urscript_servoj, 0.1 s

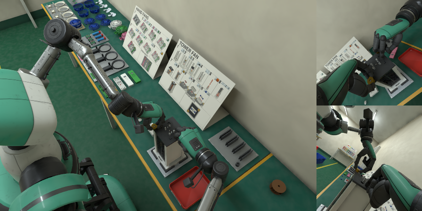R joints 73 64 -73 91 164 -64 -92, 481 -142 241, 0 72 -70, 0 70 72, 0, tips 21 44 80, 17 47 124, 6 43 75, -10 40 66, -22 39 59. L joints 132 16 -110 113 80 -69 94, 435 -61 253, 0 1 -100, -99 11 0, 17, tips 16 -30 124, 24 -61 125, 6 -62 125, -10 -40 63, -21 -39 58. Torso joints 248. Base. Camera 214 -474 985, 31 53 -79, 84 -55 -4
servoj([1.2803, 1.1116, -1.2780, 1.5808, 2.8585, -1.1153, -1.5980]) # right
rq_move(255) # right
set_thumb([0.021, 0.044, 0.080]) # right
set_index([0.017, 0.047, 0.124]) # right
set_middle([0.006, 0.043, 0.075]) # right
set_ring([-0.010, 0.040, 0.066]) # right
set_little([-0.022, 0.039, 0.059]) # right
servoj([2.3111, 0.2739, -1.9206, 1.9724, 1.3938, -1.2000, 1.6372]) # left
rq_move(211) # left
set_thumb([0.016, -0.030, 0.124]) # left
set_index([0.024, -0.061, 0.125]) # left
set_middle([0.006, -0.062, 0.125]) # left
set_ring([-0.010, -0.040, 0.063]) # left
set_little([-0.021, -0.039, 0.058]) # left
set_torso([0.248])
set_base([0.000, 0.000, 0.0000])

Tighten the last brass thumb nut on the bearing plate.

servoj([1.2756, 1.1069, -1.2830, 1.5708, 2.8528, -1.1178, -1.6037]) # right
set_thumb([0.021, 0.044, 0.081]) # right
set_index([0.019, 0.036, 0.119]) # right
servoj([2.2579, 0.4256, -1.9131, 2.0026, 1.3938, -0.9563, 1.1732]) # left
rq_move(251) # left
set_thumb([0.017, -0.044, 0.120]) # left
set_index([0.023, -0.057, 0.124]) # left
set_middle([0.006, -0.055, 0.122]) # left
set_ring([-0.010, -0.040, 0.060]) # left
set_little([-0.020, -0.040, 0.056]) # left
set_base([0.000, 0.000, 0.0001])
